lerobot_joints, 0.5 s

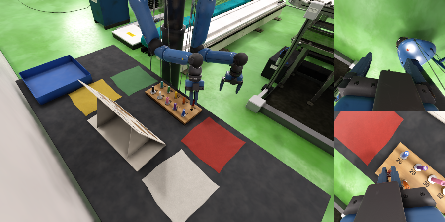R joints -54 26 81 -17 -86 38, 475 223 89, 44 11 -89, 25 -97 0, 13. L joints 53 -10 121 0 -111 -53, 250 440 32, 0 0 -100, 0 -100 0, 94. Torso joints 725. Base. Camera 1181 192 786, -65 -11 -75, -20 98 3
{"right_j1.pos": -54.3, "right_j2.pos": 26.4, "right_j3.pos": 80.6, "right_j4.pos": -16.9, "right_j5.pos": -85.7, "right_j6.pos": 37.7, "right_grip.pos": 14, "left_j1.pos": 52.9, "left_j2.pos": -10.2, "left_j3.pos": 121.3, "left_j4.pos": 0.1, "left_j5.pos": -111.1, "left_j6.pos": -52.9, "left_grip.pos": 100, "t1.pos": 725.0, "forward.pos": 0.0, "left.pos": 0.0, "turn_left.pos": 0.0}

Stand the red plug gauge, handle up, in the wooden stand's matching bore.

{"right_j1.pos": -54.3, "right_j2.pos": 25.9, "right_j3.pos": 79.3, "right_j4.pos": -16.9, "right_j5.pos": -84.1, "right_j6.pos": 38.2, "right_grip.pos": 0, "left_j1.pos": 52.9, "left_j2.pos": -10.2, "left_j3.pos": 121.3, "left_j4.pos": 0.1, "left_j5.pos": -111.1, "left_j6.pos": -52.9, "left_grip.pos": 100, "t1.pos": 725.0, "forward.pos": 0.0, "left.pos": -0.1, "turn_left.pos": 0.0}
